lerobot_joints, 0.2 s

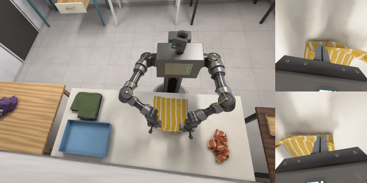R joints 100 24 -110 95 -65 5 -17, 569 -160 904, 9 11 -99, -2 -99 -11, 2. L joints 99 11 -111 85 -64 8 -16, 584 72 904, 9 -12 -99, -2 -99 12, 2. Torso joints 715. Base. Camera 859 -123 2270, -41 -16 -90, -11 99 -12
{"right_j1.pos": 99.6, "right_j2.pos": 23.8, "right_j3.pos": -110.1, "right_j4.pos": 94.6, "right_j5.pos": -65.3, "right_j6.pos": 4.7, "right_j7.pos": -17.0, "right_grip.pos": 2, "left_j1.pos": 99.5, "left_j2.pos": 10.8, "left_j3.pos": -111.0, "left_j4.pos": 84.7, "left_j5.pos": -63.7, "left_j6.pos": 7.7, "left_j7.pos": -15.7, "left_grip.pos": 2, "t1.pos": 714.9, "forward.pos": 0.0, "left.pos": 0.0, "turn_left.pos": 0.0}

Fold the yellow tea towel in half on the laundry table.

{"right_j1.pos": 101.2, "right_j2.pos": 26.6, "right_j3.pos": -109.5, "right_j4.pos": 103.2, "right_j5.pos": -64.8, "right_j6.pos": 3.3, "right_j7.pos": -11.6, "right_grip.pos": 0, "left_j1.pos": 100.8, "left_j2.pos": 14.1, "left_j3.pos": -109.6, "left_j4.pos": 93.7, "left_j5.pos": -63.3, "left_j6.pos": 6.1, "left_j7.pos": -10.4, "left_grip.pos": 0, "t1.pos": 716.4, "forward.pos": 0.2, "left.pos": 0.0, "turn_left.pos": 0.0}
